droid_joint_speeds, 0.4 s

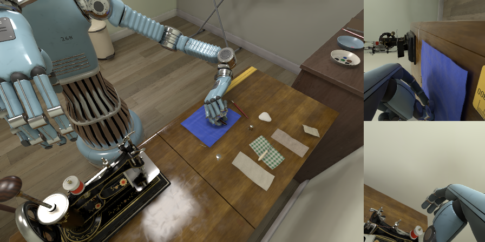R joints 128 50 -80 97 -107 82 -102, 623 18 336, 0 0 -100, 100 0 0, 108, tips 16 23 126, 25 155 127, 7 155 127, -11 156 122, -28 156 103. L joints 22 55 16 67 107 -67 -129, 604 451 18, 74 21 -64, -27 96 1, 0, tips 17 -72 126, 17 -106 128, 7 -68 81, -9 -63 72, -20 -61 63. Torso joints 246. Camera 923 110 592, -54 28 -80, 47 88 0

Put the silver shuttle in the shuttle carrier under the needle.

[0.00, 0.00, 0.00, 0.00, 0.00, 0.00, 0.00, 0.00, 0.000, 0.000, 0.000, 0.000, 0.000, 0.000, 0.000, 0.000, 0.000, 0.000, 0.000, 0.000, 0.000, 0.000, 0.000, 0.02, -0.02, -0.01, -0.04, -0.01, 0.00, -0.04, 1.00, 0.000, 0.000, 0.000, 0.000, 0.000, 0.000, 0.000, 0.000, 0.000, 0.000, 0.000, 0.000, 0.000, 0.000, 0.000, 0.000]
